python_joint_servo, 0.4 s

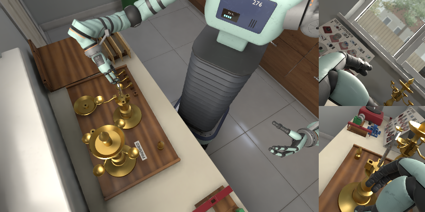R joints 33 46 3 81 124 -119 11, 480 -332 208, -28 25 -93, 67 74 0, 33, tips 12 17 104, 18 62 105, 4 62 105. L joints -2 74 -25 106 20 42 107, 414 291 250, 17 -98 9, -98 -18 -9, 81, tips 13 10 103, 18 -89 104, 3 -89 105. Torso joints 285. Camera 807 70 829, -43 -24 -87, -53 85 2
right.servo_j([0.574, 0.797, 0.058, 1.412, 2.171, -2.078, 0.195])
right.gripper.move(0.033)
right.move_thumb(0.012, 0.017, 0.104)
right.move_index(0.018, 0.062, 0.105)
right.move_middle(0.004, 0.062, 0.105)
left.servo_j([-0.036, 1.284, -0.437, 1.854, 0.345, 0.740, 1.876])
left.gripper.move(0.081)
left.move_thumb(0.013, 0.010, 0.103)
left.move_index(0.018, -0.089, 0.104)
left.move_middle(0.003, -0.089, 0.105)
torso.move(0.285)

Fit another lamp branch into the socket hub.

right.servo_j([0.398, 0.734, 0.095, 1.403, 2.187, -2.138, -0.011])
right.move_thumb(0.012, 0.016, 0.104)
right.move_middle(0.004, 0.063, 0.105)
left.servo_j([-0.035, 1.286, -0.436, 1.855, 0.347, 0.738, 1.877])
torso.move(0.284)
